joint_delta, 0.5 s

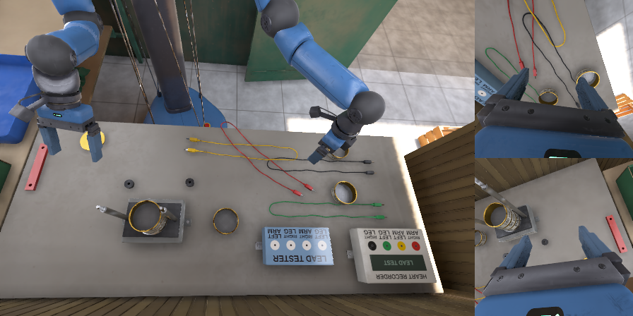R joints 1 -1 125 -14 -91 -160, 516 -276 225, 53 -25 -81, -43 -90 0, 94. L joints 17 43 53 0 -96 13, 647 394 153, 0 0 -100, -50 87 0, 94. Torso joints 778. Camera 835 -9 780, -33 20 -92, 29 95 10

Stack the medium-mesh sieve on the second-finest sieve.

R500500499500500500500 L507546445500508001500
